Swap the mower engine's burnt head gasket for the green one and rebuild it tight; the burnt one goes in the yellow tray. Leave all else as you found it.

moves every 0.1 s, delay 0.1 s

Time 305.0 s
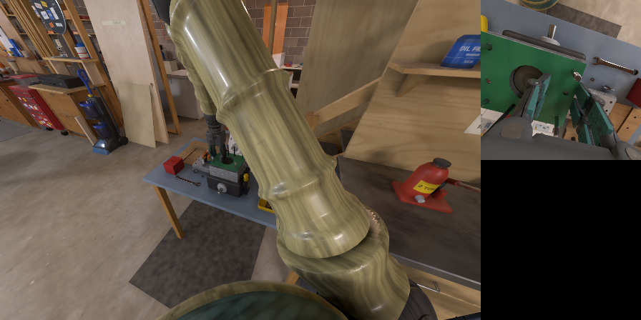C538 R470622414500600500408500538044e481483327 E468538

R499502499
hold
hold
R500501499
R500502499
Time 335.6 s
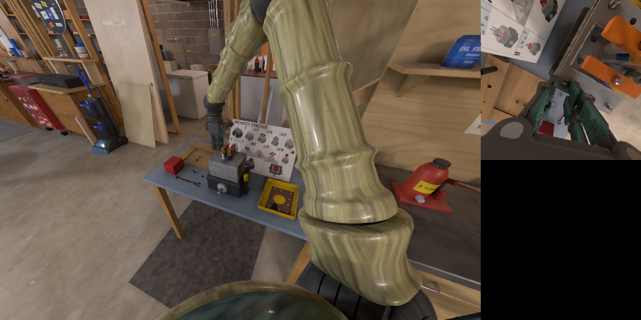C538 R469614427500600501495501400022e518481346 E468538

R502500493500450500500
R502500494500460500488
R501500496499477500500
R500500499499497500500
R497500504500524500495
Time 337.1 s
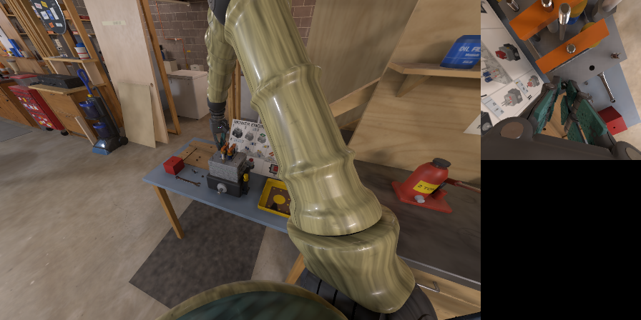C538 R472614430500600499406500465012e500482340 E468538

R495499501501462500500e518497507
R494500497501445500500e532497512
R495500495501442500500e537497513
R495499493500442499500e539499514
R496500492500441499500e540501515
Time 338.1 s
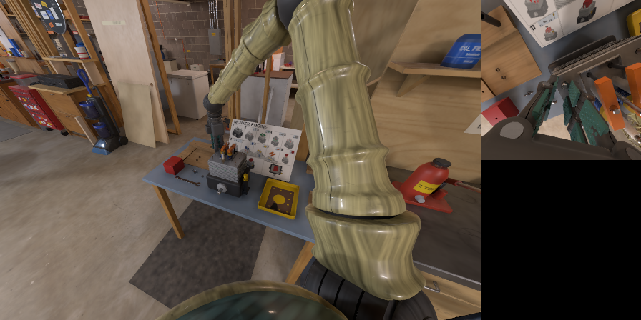C538 R469614425501600501544501410021e531483351 E468538

R500500499500497500500
R497500504500525501500
R496499507500548501500
R497499508501557500496
R498499509501559500500
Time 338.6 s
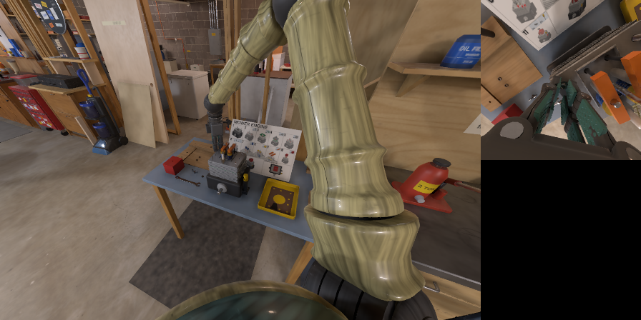C538 R469614426500600500519500402012e528483351 E468538

R500499509501560500500
R502499509501560499500
R504499509501560499500
R505499508501559499500
R505499506502552499500
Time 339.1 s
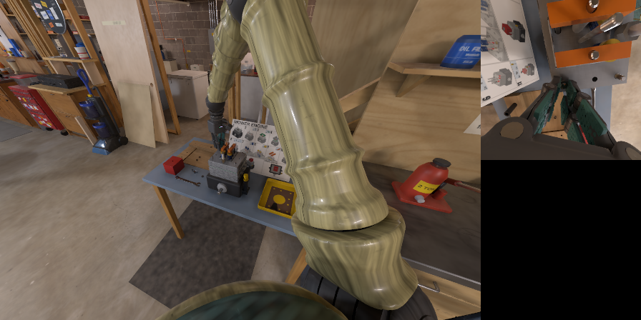C538 R471614430500600499420499440012e507482343 E468538

R504499505502538499510
R499499503501499499509e494500497
R495499500501461499500
R495499496501445500500
R495499494500442500500
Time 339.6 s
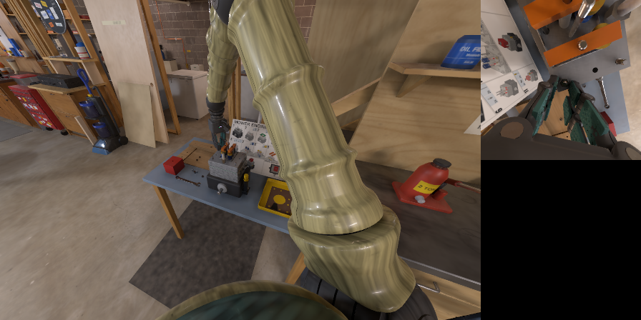C538 R471614430500600500413500451021e502482341 E468538

R495500493500441500500
R496501493500442500500
R499500492500442500500
R501499491500443500500
R502499493500450500500
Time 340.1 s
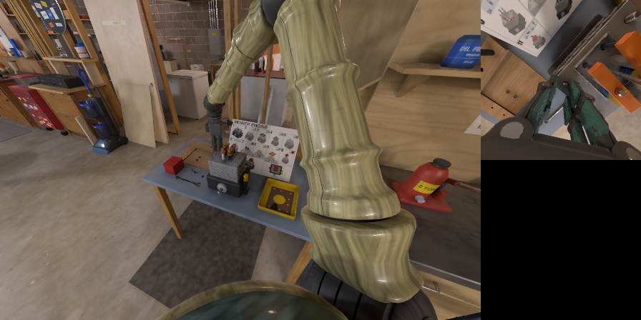C538 R469614426500600500517500401021e523482349 E468538

R502500495500460500488
R501501497500478500500
hold
hold
hold
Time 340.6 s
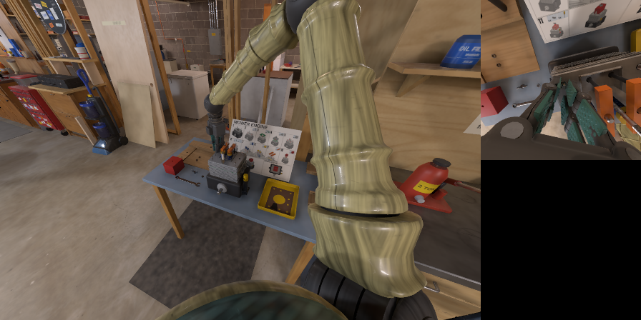C538 R470614424500600501561500421012e535485353 E468538

R499499500500501500496
hold
hold
R497499503500525500500
R496499506500549501500
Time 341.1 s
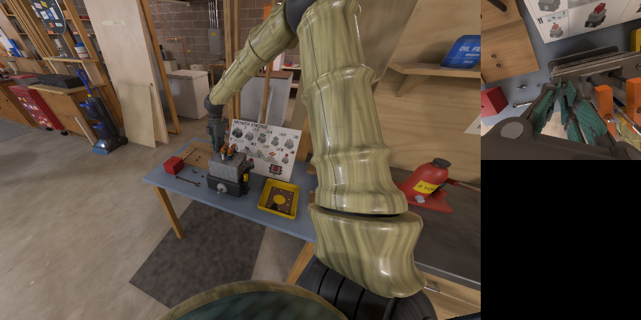C538 R470614425500600500557500418012e535485353 E468538

R496499508501558500500
R497499508501559499500e452493481
R499499509501560500500e452496481
R501499509501560500500e455498482
R503498508501559499500e457500483
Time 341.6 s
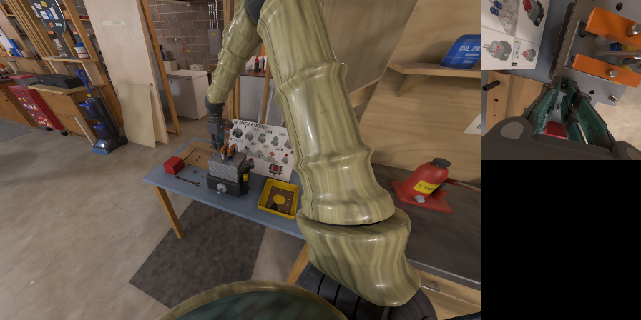C538 R469614428499600499453499412012e515481346 E468538

R504498507501558499500
R504498506502552499500
R503498505502538499510
R499498503501500499509
R495500499501462499500
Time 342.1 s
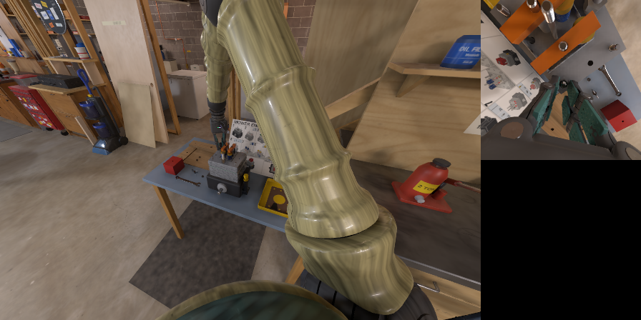C538 R472614431500600500403500476023e497483339 E468538

R495500496501445500500
R495499494500442500500
R495499493500441500500
R496500492500441500500
R499500492500442500500
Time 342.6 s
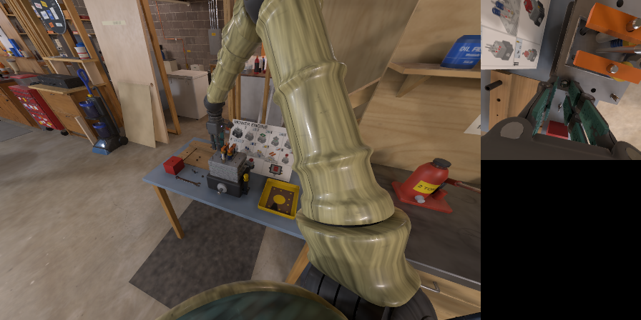C538 R469614428500600501462501407021e515481346 E468538

R501500492500443500500e538505514
R502500493500450500500
R502500494500460500488
R501500497500477500500
R500500500500498500500
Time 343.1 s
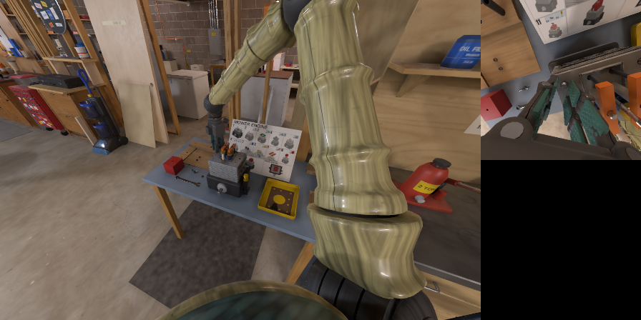C538 R469614424500600501560501420021e534484352 E468538

R498500502500525500500
R496500505500547500500
R497499507500556500500
R499499509500558500500
R501499509501558500500
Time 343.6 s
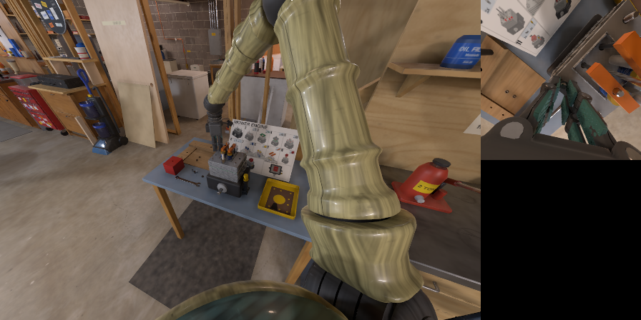C538 R469614427500600500495500400014e524482349 E468538

R503498508501558500494
R504498508501559499500
R505498507501558499504
R505498505501550499500
R504498504501536499510
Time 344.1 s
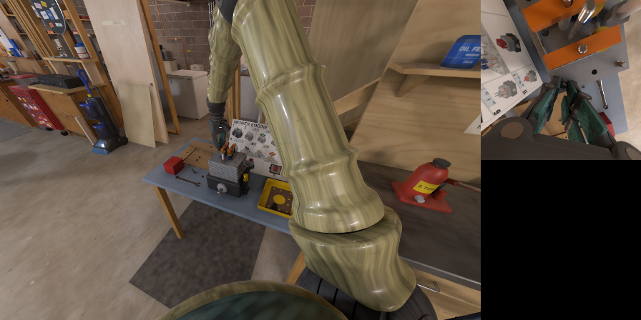C538 R471615430499600500409499458014e503482342 E468538

R499498502501499499508e494500496
R496500498501461499500
R495500495501444499500
R495500494500441500500
R495500493500441500500
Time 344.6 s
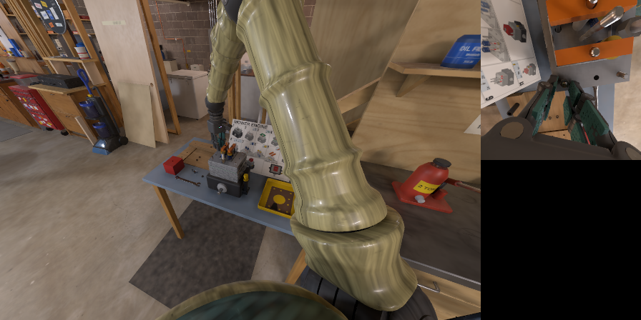C538 R470614429500600501434501425022e505482342 E468538

R497500492500442500500
R499500492500442500500
R501500492500443500500
R502500493500450500500
R502500494500460500487
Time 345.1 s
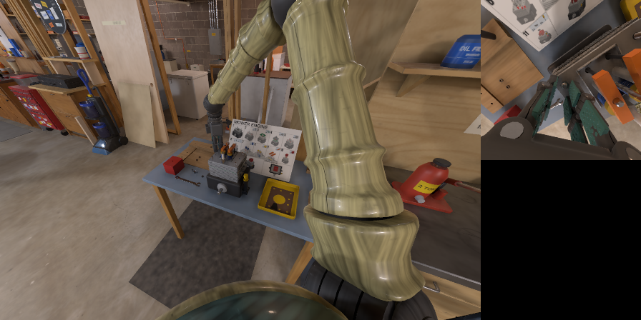C538 R469614425500600501536501407022e528483350 E468538

R501500496500477500500
R499499500500497500500
R497499503500525500500
R496499506500547500500
R497499508500557500495e456492484
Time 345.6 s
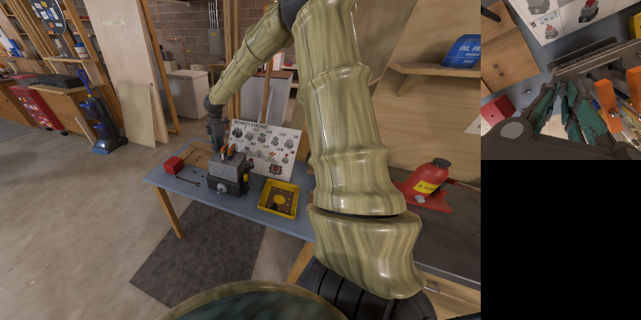C538 R469614425500600501548501412014e532484352 E468538

R498499509500560500500
R500499509501560500500
R502499509501560499500
R505499508501560499500
R506498507501559500500
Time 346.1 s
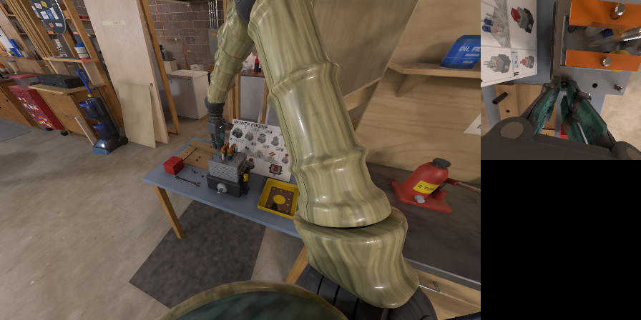C538 R469615429500600500444500417012e511482345 E468538

R506498505501552500496
R505498504501541499500
R502498503501524499500
R500498502501509499500
hold
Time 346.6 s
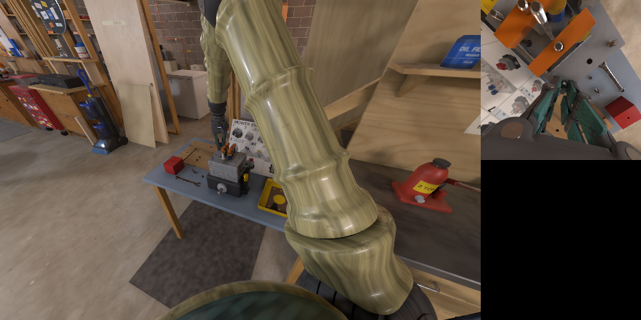C538 R472615431500600500401500484012e496483339 E468538

hold
hold
hold
R497498500501476500510
R494499499501451500509
R494499497500443500500e534496513
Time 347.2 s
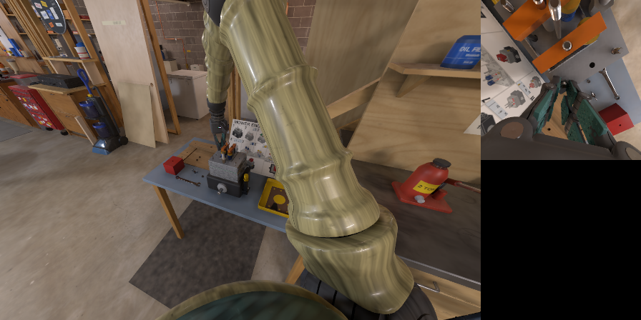C538 R472615430501600501408501461020e498483339 E468538

R494499495500442500500
R494500493500442500500
R497500492500442500500
R500500492500442500500
R501500492500443500500
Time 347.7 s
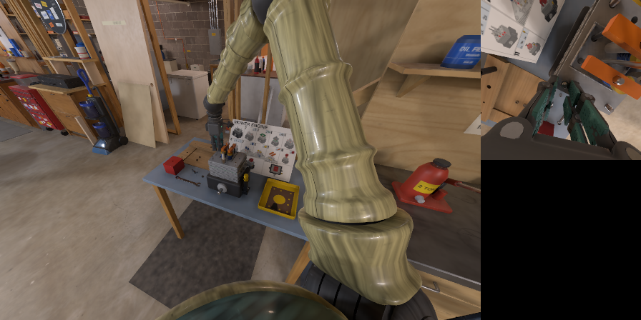C538 R469614427501600501495501400021e518482347 E468538

R501500493500450500500
R502500494499460500488
R502500496499477500500
R500500499500497500500
R497500503500524500500
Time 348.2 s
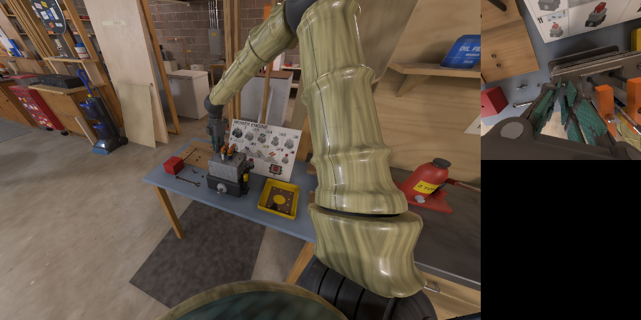C538 R470614424500600500561500421012e535485353 E468538

R496500506500547500500
R497499508501557500496
R498499509501560500500
R501499509501560500500
R502499509501559500500
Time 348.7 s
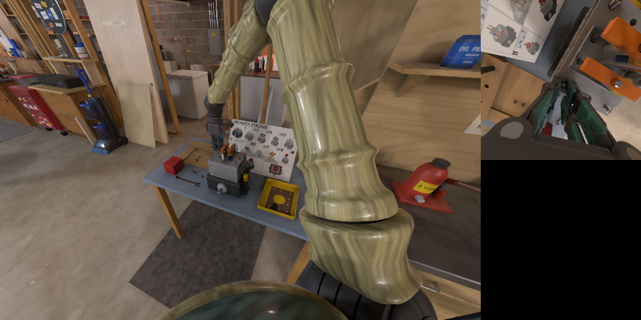C538 R469615427500600500485500401012e520482348 E468538

R504499508501559499500e454500482
R505499507501558499500e454503481
R505499506501552499500e461504484
R504498504502537499510
R499499502502499499509
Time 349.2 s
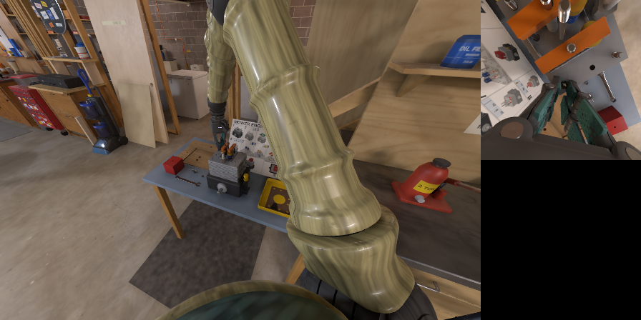C538 R472615430499600500404499472013e500483340 E468538

R495500499501462499500
R495500497500445499500
R495500495500441499500
R495500493500441500500
R497500491500442500500
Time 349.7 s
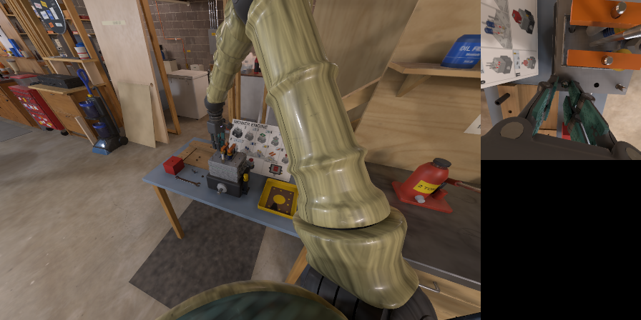C538 R469614429501600501443501418021e509482344 E468538

R500500491500442500500
R501500492500443500500
R501500494500450500500
R502500495500460500488
R501500496499478500500
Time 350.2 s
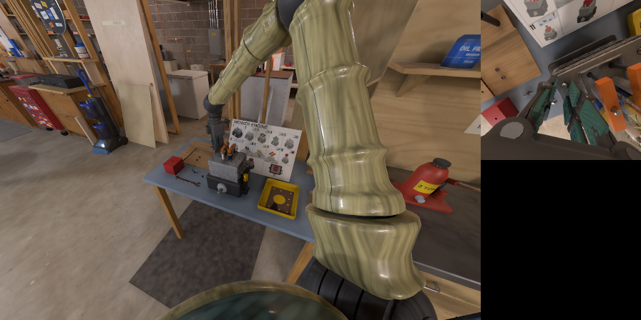C538 R469614425500600501544501410021e531484352 E468538

R500500499500497500500
R497500503500524500500
R496500506500545500500
R497500507500546500496
R498499506501536500500
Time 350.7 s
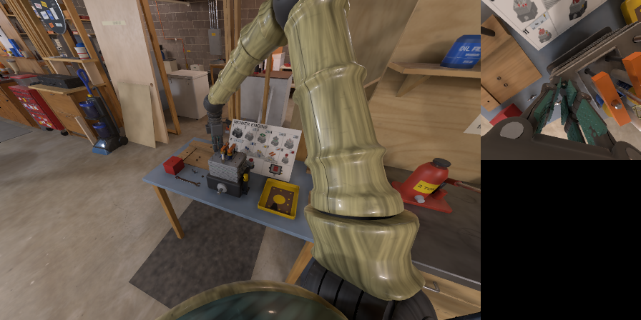C538 R469614426500600500523500403012e529483351 E468538

R499499504501520500500
hold
hold
R499499502501507500490
R498499502501513501500
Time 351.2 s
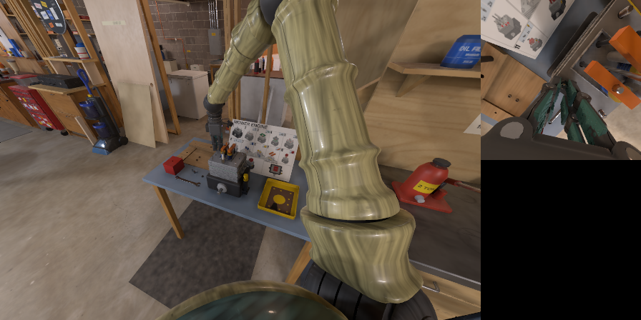C538 R469614427501600500497500400012e522482349 E468538

R498499503501515501500
R498499503501515500500
R499499503501515500500
R499499503501515500500
R499499503501515500500e485499494
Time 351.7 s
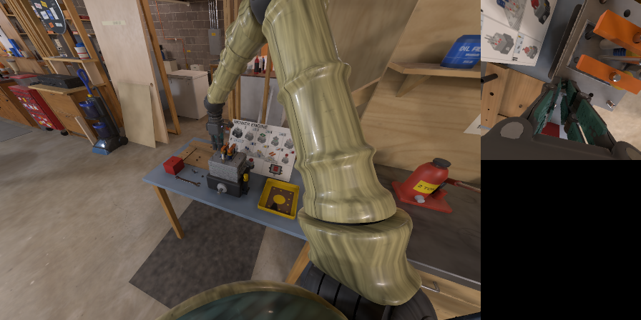C538 R469614428500600500471500404012e517482347 E468538

R499499503501515500500
R499499503501515500500
R499499503501515500500
R499499503501515500500
R499499503501515500500
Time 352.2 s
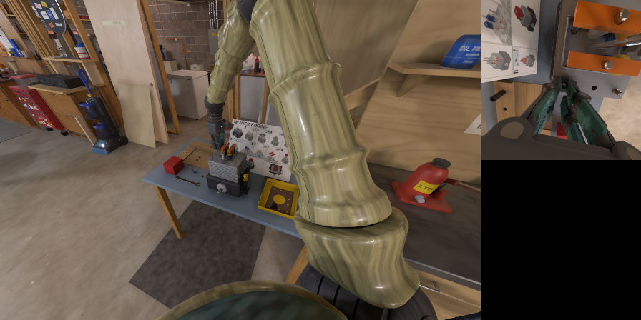C538 R470615428501600500446500416012e511482345 E468538

R499499503501515500500
R500499503501515500500
R500499503501515500500
R500499503501516500500
R500499503501515500500
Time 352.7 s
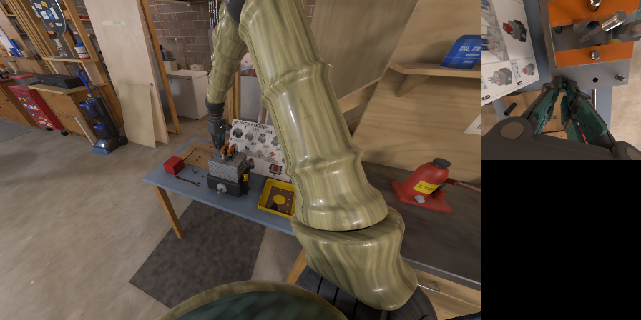C538 R470615429501600500426500433012e506482343 E468538

R500499503501515500500
R500499503501515500500
R500498503501515500500
R500498503501515500500
R500498503501515500500
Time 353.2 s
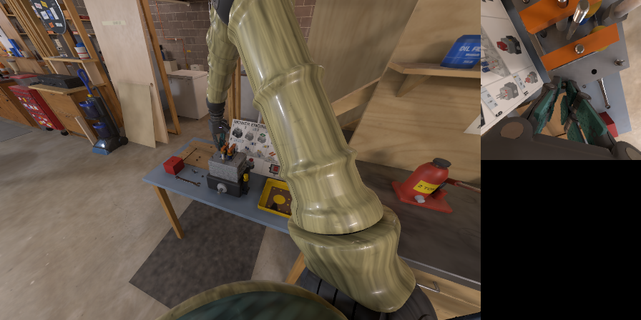C538 R471615430501600500411500455012e502482341 E468538

R501498503501516500500
R501498503501516500500
R501498503501515500500
R500498502501514500500
R500498502501509500500
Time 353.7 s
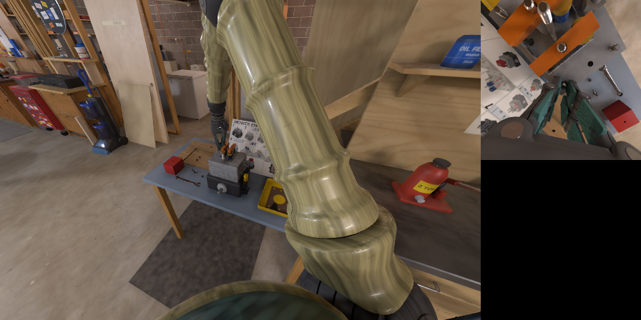C538 R472615430500600500402500481012e497483339 E468538

hold
hold
R496498501501476500510
R493499500501451500500
R493499497501443500500e534496512
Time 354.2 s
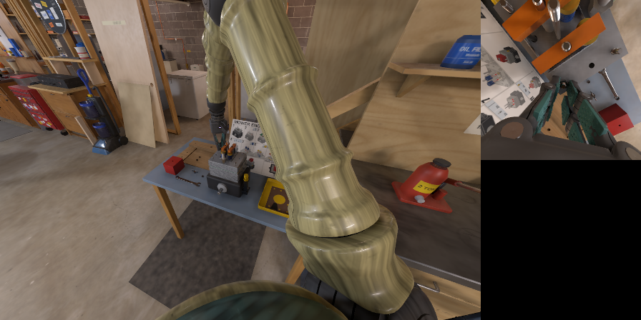C538 R471614430501600500408501460022e498483339 E468538

R495500495500442500500e535497512
R495500493500442500500
R496500492500442500500
R499500492500442500500
R501500492500443500500
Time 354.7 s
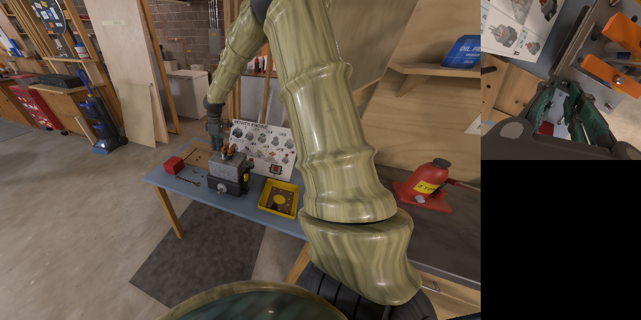C538 R469614427500600501495501400022e518482347 E468538

R502500493500450500500
R502500494500460500487
R501500497500478500500
hold
R499500500
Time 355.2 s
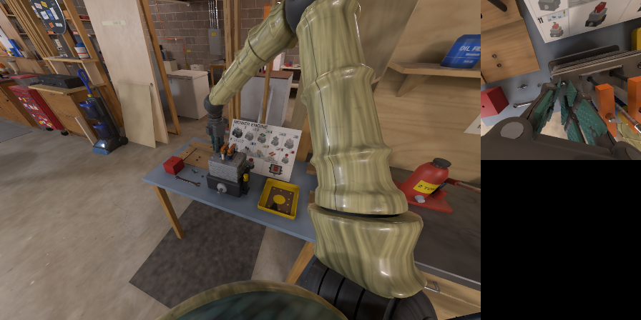C538 R469614424500600501561501421012e535484353 E468538

hold
R499500500500500500496
hold
hold
hold
R499500501500507500490
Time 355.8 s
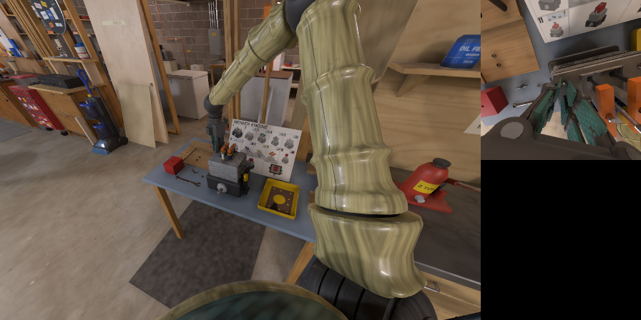C538 R469614424500600501561501421012e535484353 E468538

R498500502500513500500
R498500502500514500500
R498500502500514501500
R498500502500515501500
R498500502501515500500
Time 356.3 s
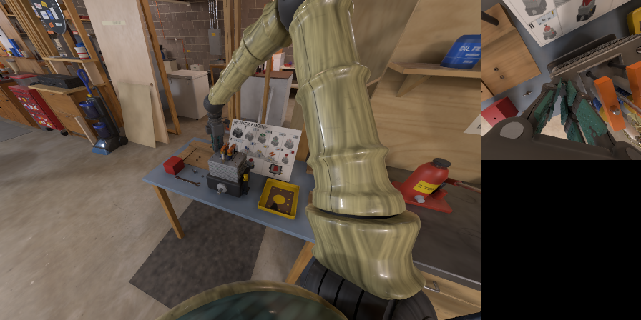C538 R469614425500600500541500409012e531484352 E468538

R498499502501514500500
R498499502500514500500
R499499502500515500500
R499499503501515500500
R499499503501515500500
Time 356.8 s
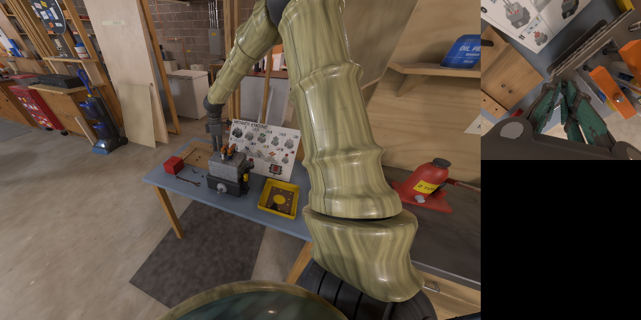C538 R469614426500600500515500401012e526482350 E468538

R499499503501514500500
R499499503501514500500
R499499503501515500500
R499499503501515500500
R499499503501514500500
